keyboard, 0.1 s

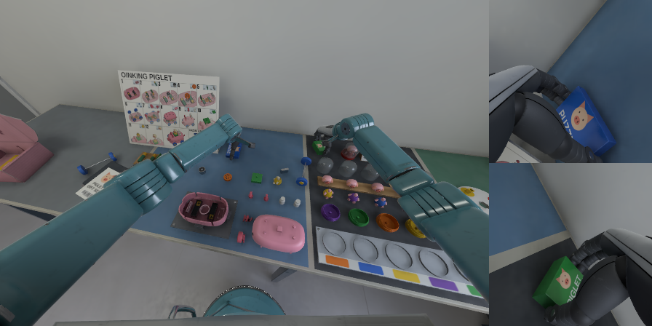R 339 504 522, 13 99 5, -16 -3 99, 57, tips 15 10 124, 21 82 125, 4 82 125. L -48 509 514, -13 99 4, -13 2 -99, 85, tips 15 5 125, 21 -95 125, 4 -96 125. Base. Camera 1284, 0 76 64, 100 0 0

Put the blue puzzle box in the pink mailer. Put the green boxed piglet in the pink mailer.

R> r6 x15 L> r5 x15
